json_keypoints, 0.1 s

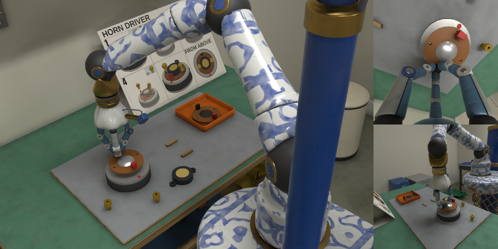R 555 90 89, -1 -1 -100, 2 100 -1, 5, tips 0 -9 146, 11 7 146, -9 5 146. Base. Camera -289 537 834, 63 -51 -59, -66 -75 -5
{"arm": {"points": [556.3, 90.9, 208.8, 555.1, 77.5, 88.9, 555.6, 102.9, 88.7], "thumb": [0.0, -9.1, 145.8], "index": [11.4, 6.6, 145.8], "middle": [-8.5, 4.8, 146.4]}, "base": [0.0, 0.0, 0.000]}

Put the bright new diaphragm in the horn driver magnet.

{"arm": {"points": [556.5, 90.7, 200.6, 555.5, 80.1, 80.6, 555.9, 100.1, 80.5], "thumb": [0.0, -1.3, 141.8], "index": [-0.4, 2.4, 139.8], "middle": [3.4, -1.3, 139.4]}, "base": [0.1, -0.1, 0.000]}
